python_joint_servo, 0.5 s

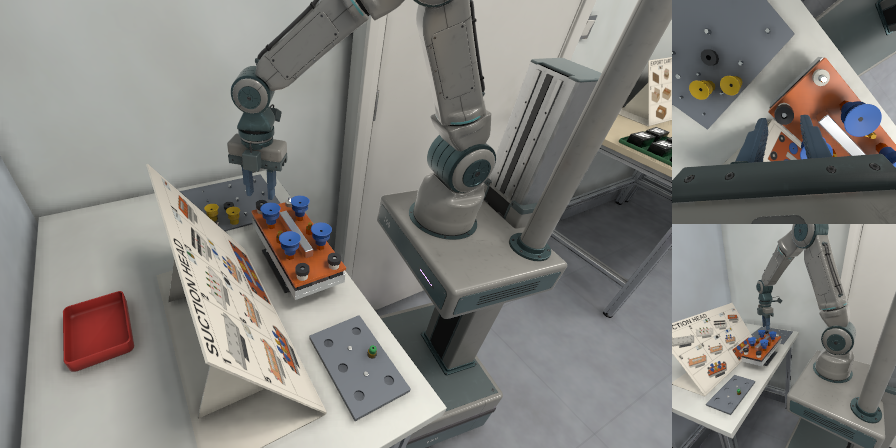R joints 0 19 -18 115 8 47 99, 481 -109 140, 0 0 -100, -86 51 0, 38. Torso joints 527. Base. Camera 586 590 621, -30 -72 -63, -94 33 7
arm.servo_j([-0.009, 0.328, -0.307, 2.011, 0.131, 0.819, 1.735])
arm.gripper.move(0.038)
torso.move(0.527)
base.move(0.000, 0.000, 0.000)

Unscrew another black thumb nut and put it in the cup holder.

arm.servo_j([-0.103, 0.374, -0.423, 2.028, 0.212, 0.782, 2.240])
